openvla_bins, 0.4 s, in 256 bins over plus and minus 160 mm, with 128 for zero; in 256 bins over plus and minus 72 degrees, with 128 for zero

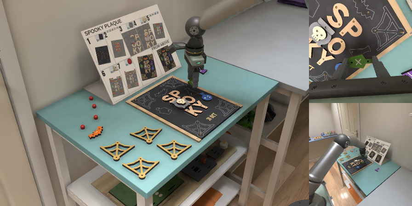R 153 -90 1330, 2 83 56, -19 -55 81, 56. Base. Camera 1537, -1 -83 -56

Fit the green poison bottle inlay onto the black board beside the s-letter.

67 167 75 128 78 94 117 128 128 128
